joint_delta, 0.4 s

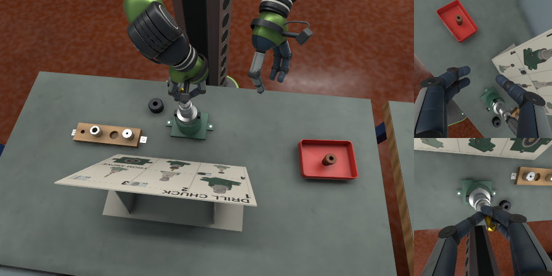R joints -54 37 56 29 -82 111, 412 291 190, 7 -15 -99, 52 -84 16, 0, tips 0 -7 145, 12 6 145, -12 11 146. L joints 63 -22 135 46 -78 101, 318 476 273, 30 32 -90, 94 -25 23, 45, tips 0 32 145, 12 -30 146, -12 -30 146. Torso joints 839. Base. Camera 681 542 762, -31 -22 -93, -52 85 -3

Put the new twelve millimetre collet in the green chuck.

R500500502500497501561t500468501i500534501m500528500 L500500500500500500501t500500500i500500500m500500500 B500500500
